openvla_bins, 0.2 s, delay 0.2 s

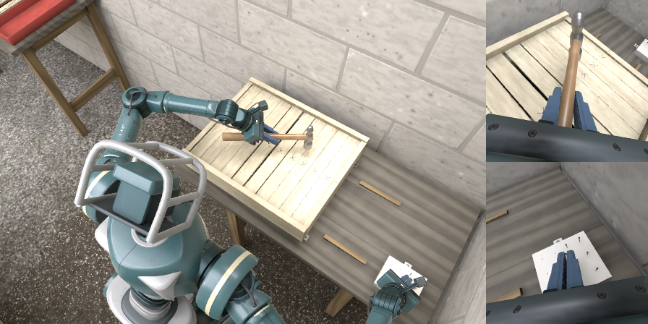R 502 362 1162, 60 -6 80, 63 65 -42, 3. L 107 -83 1289, 75 35 56, -3 87 -50, 20. Base. Camera 1287, -5 -51 -86

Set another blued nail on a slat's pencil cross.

104 99 133 131 120 113 12 128 128 128 128 128 128 0 128 128 128
